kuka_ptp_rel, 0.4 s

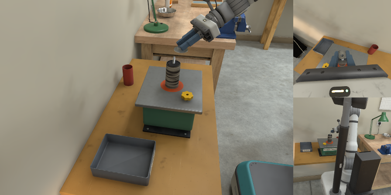R joints 13 19 115 96 31 60, 676 -22 316, 75 35 -55, 42 -91 0, 23. Torso joints 492. Camera 680 694 632, 14 -77 -62, -99 -17 -1

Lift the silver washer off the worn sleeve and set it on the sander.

PTP_REL {A1 5.87, A2 2.39, A3 6.93, A4 8.12, A5 5.46, A6 -15.13}
GRIP(13.7)
